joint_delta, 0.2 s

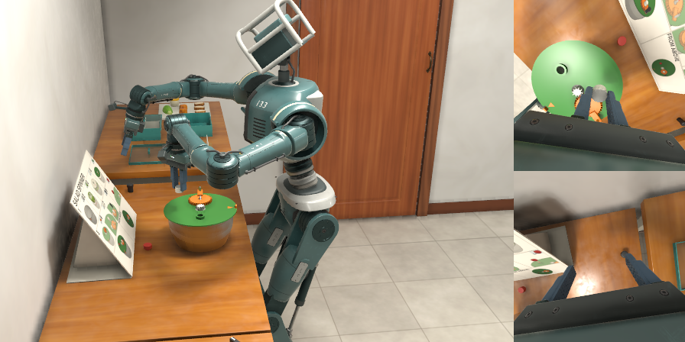R joints 82 52 -76 97 -109 84 49, 552 -277 218, 34 -3 -94, -10 -100 0, 90. L joints 82 31 -78 110 -94 100 114, 406 90 205, 0 1 -100, 59 -81 0, 26. Torso joints 424. Base. Camera 641 1868 1007, -25 -89 -39, -96 27 0

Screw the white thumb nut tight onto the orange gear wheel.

R501500500500500500500500 L516473490569529499601474 B500500500
